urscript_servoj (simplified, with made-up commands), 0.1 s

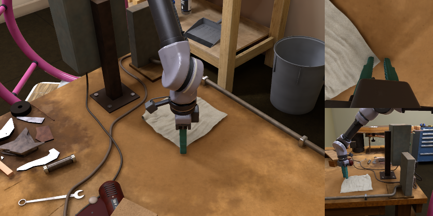R joints 62 79 1 55 -15 54 -83, 571 -750 753, 0 0 -100, 12 -99 0, 21. Camera 635 -1478 1514, -12 75 -65, 99 12 -4
servoj([1.0870, 1.3764, 0.0164, 0.9528, -0.2679, 0.9462, -1.4412])
rq_move(188)

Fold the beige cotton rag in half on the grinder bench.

servoj([1.0871, 1.3812, 0.0162, 0.9529, -0.2672, 0.9405, -1.4392])
rq_move(201)
